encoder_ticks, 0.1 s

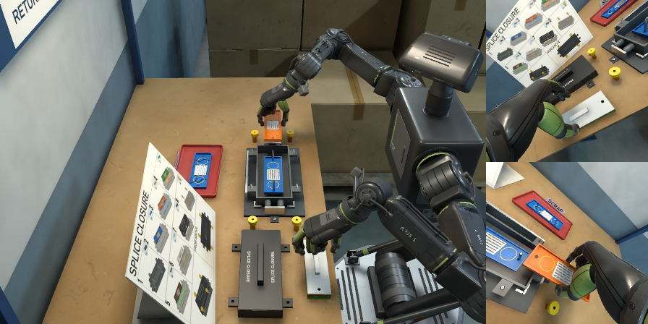R joints 106 52 -85 121 73 -86 69, 462 -176 99, 1 1 -100, 100 0 1, 35, tips 14 12 124, 15 79 125, 7 45 65, -10 42 58, -21 41 53. L joints 139 93 -113 135 81 -83 43, 358 342 82, 0 0 -100, -100 0 0, 61, tips 15 -9 125, 24 -85 126, 7 -85 125, -10 -40 66, -21 -39 60. Torso joints 240. Base. Camera 491 1135 996, 4 -78 -63, -100 -3 -2
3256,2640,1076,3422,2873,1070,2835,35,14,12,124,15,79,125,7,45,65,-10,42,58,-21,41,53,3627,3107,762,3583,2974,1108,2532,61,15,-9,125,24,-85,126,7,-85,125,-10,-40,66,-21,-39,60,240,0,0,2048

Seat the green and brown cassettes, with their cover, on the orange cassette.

3264,2531,1069,3401,2866,1043,2919,20,15,20,123,16,73,125,7,45,65,-10,41,59,-21,40,54,3625,3109,761,3584,2972,1111,2532,60,15,-9,125,24,-84,126,7,-85,125,-10,-40,66,-21,-39,60,241,0,0,2048
